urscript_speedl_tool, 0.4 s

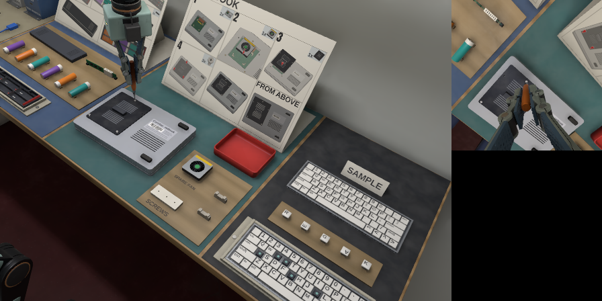R -179 624 823, 0 100 0, 92 0 40, 11. Base. Camera 739, 7 73 68, 100 -9 0

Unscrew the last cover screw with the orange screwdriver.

speedl(in_tool([0.001, -0.005, 0.001, -0.02, -0.03, 2.22]), a=5)
rq_move(244)
set_base([0.000, 0.000, 0.000])
